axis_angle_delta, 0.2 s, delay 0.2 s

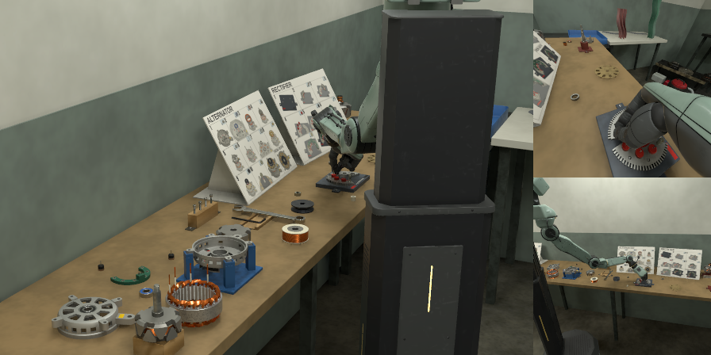R 839 31 44, 43 20 -88, 29 -96 -7, 0, tips 20 45 148, 24 60 150, 8 54 76, -13 51 68. Base. Camera -1744 479 884, 95 -8 -32, -8 -100 0

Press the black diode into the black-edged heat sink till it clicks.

position: -0.1 0.2 0.0; rotation: 0.00 0.97 0.23 0.9; gripper: 0.1; thumb: 0.0 -0.1 0.0; index: -0.1 0.1 0.0; middle: 0.0 0.0 0.0; ring: 0.0 0.0 0.0
base: 0.0 0.0 0.0
